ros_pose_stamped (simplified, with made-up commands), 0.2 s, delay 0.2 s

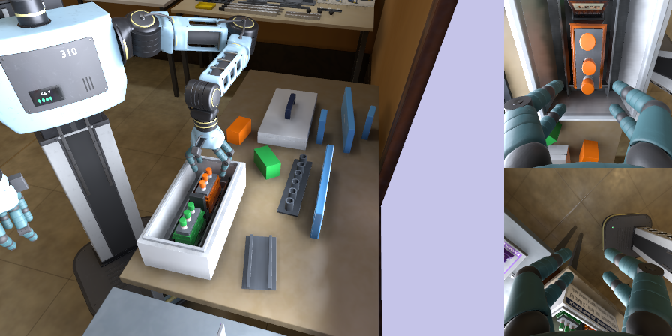R 362 -201 190, 0 0 -100, -100 6 0, 41, tips 19 -29 131, 19 29 131, -19 29 131, -19 -29 131. L 349 250 111, 0 0 -100, -78 -63 0, 62, tips 18 39 131, 19 -39 131, -19 -39 131, -19 39 131. Base. Camera 984 -86 735, -60 45 -66, 60 80 0
right_pose: {position: {x: 0.3624, y: -0.2008, z: 0.1898}, orientation: {x: 0.686, y: -0.727, z: 0.000, w: 0.001}}
right_gripper: {position: 0.0414}
right_thumb: {thumb_x: 0.0186, thumb_y: -0.0286, thumb_z: 0.1313}
right_index: {index_x: 0.0186, index_y: 0.0291, index_z: 0.1311}
right_middle: {middle_x: -0.0186, middle_y: 0.0291, middle_z: 0.1314}
right_ring: {ring_x: -0.0186, ring_y: -0.0288, ring_z: 0.1308}
left_pose: {position: {x: 0.3490, y: 0.2505, z: 0.1115}, orientation: {x: -0.902, y: 0.432, z: 0.001, w: 0.001}}
left_gripper: {position: 0.0625}
left_thumb: {thumb_x: 0.0181, thumb_y: 0.0393, thumb_z: 0.1306}
left_index: {index_x: 0.0186, index_y: -0.0394, index_z: 0.1308}
left_middle: {middle_x: -0.0186, middle_y: -0.0392, middle_z: 0.1311}
left_ring: {ring_x: -0.0186, ring_y: 0.0391, ring_z: 0.1311}
base: {forward: 0.0000, left: 0.0000, turn_left: 0.000}

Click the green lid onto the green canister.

right_pose: {position: {x: 0.3624, y: -0.2010, z: 0.1898}, orientation: {x: 0.686, y: -0.727, z: 0.000, w: 0.001}}
right_index: {index_x: 0.0186, index_y: 0.0291, index_z: 0.1312}
right_middle: {middle_x: -0.0186, middle_y: 0.0290, middle_z: 0.1314}
right_ring: {ring_x: -0.0186, ring_y: -0.0287, ring_z: 0.1309}
left_pose: {position: {x: 0.3501, y: 0.2747, z: 0.1541}, orientation: {x: -0.921, y: 0.391, z: 0.001, w: 0.001}}
left_gripper: {position: 0.0629}
left_thumb: {thumb_x: 0.0181, thumb_y: 0.0395, thumb_z: 0.1306}
left_index: {index_x: 0.0186, index_y: -0.0402, index_z: 0.1306}
left_middle: {middle_x: -0.0186, middle_y: -0.0388, middle_z: 0.1313}
left_ring: {ring_x: -0.0186, ring_y: 0.0388, ring_z: 0.1313}
base: {forward: 0.0001, left: 0.0001, turn_left: 0.000}
